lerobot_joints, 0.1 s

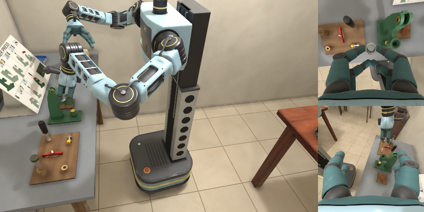R joints 34 57 -20 111 122 -80 25, 421 -141 1102, -7 89 -46, 98 16 15, 112, tips 19 -66 131, 19 66 131, -19 66 131, -19 -66 131. L joints 70 41 -69 111 -115 91 -38, 501 119 990, 30 -8 -95, -21 -98 1, 19, tips 18 17 130, 19 -18 131, -19 -6 127, -19 5 126. Torso joints 717. Base. Camera 352 908 1574, -25 -71 -66, -95 30 4
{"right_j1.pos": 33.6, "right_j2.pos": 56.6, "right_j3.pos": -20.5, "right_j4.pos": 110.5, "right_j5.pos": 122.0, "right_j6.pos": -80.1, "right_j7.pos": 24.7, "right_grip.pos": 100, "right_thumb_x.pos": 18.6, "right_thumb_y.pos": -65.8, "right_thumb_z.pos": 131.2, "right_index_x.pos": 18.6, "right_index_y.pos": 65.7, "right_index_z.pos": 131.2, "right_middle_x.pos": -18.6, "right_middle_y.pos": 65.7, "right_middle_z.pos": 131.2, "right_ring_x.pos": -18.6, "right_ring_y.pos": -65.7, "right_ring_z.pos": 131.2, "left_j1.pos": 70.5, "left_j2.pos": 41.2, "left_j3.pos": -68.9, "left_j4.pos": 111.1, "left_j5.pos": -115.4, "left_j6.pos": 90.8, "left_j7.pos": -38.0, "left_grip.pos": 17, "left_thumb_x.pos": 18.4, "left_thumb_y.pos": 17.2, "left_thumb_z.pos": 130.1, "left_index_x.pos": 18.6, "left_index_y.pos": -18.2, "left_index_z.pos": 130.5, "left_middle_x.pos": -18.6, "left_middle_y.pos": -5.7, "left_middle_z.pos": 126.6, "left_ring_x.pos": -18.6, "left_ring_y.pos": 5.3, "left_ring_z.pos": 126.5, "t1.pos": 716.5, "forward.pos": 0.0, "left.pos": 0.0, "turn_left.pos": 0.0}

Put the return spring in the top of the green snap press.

{"right_j1.pos": 33.6, "right_j2.pos": 56.6, "right_j3.pos": -20.4, "right_j4.pos": 110.5, "right_j5.pos": 122.0, "right_j6.pos": -80.1, "right_j7.pos": 24.7, "right_grip.pos": 100, "right_thumb_x.pos": 18.6, "right_thumb_y.pos": -65.8, "right_thumb_z.pos": 131.2, "right_index_x.pos": 18.6, "right_index_y.pos": 65.7, "right_index_z.pos": 131.2, "right_middle_x.pos": -18.6, "right_middle_y.pos": 65.7, "right_middle_z.pos": 131.2, "right_ring_x.pos": -18.6, "right_ring_y.pos": -65.7, "right_ring_z.pos": 131.2, "left_j1.pos": 72.4, "left_j2.pos": 33.8, "left_j3.pos": -70.2, "left_j4.pos": 109.3, "left_j5.pos": -115.7, "left_j6.pos": 90.3, "left_j7.pos": -41.7, "left_grip.pos": 4, "left_thumb_x.pos": 18.5, "left_thumb_y.pos": 0.5, "left_thumb_z.pos": 123.5, "left_index_x.pos": 18.6, "left_index_y.pos": 8.2, "left_index_z.pos": 118.6, "left_middle_x.pos": -18.6, "left_middle_y.pos": 7.1, "left_middle_z.pos": 119.8, "left_ring_x.pos": -18.6, "left_ring_y.pos": -6.4, "left_ring_z.pos": 119.9, "t1.pos": 716.5, "forward.pos": 0.2, "left.pos": 0.3, "turn_left.pos": 0.0}
